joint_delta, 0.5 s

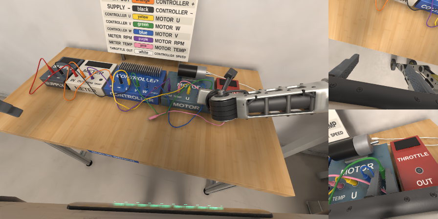R joints 78 41 -112 120 11 -82 110, 486 -168 86, 80 -14 -59, -17 -98 -1, 11. L joints -25 65 51 127 83 -111 10, 293 429 216, 20 -3 -98, -15 -99 0, 110. Torso joints 480. Base. Head 2 54. Camera 111 3 483, 58 2 -81, 3 -100 0

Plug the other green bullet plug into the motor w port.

R503501508505520498489489 L501501501500501499500500 B500500500
